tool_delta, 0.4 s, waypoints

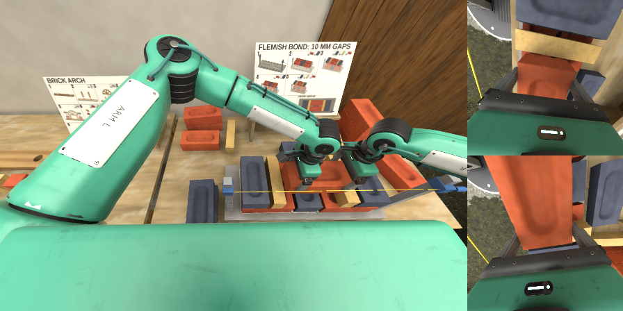R 379 506 258, -2 100 0, -2 -1 100, 102. L 220 506 255, -1 100 0, -2 0 100, 102. Base. Head -1 56. Camera 739, 0 83 56, 100 0 0

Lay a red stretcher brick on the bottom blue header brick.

R489492502501499500490 L489493500499499500490 B500500500
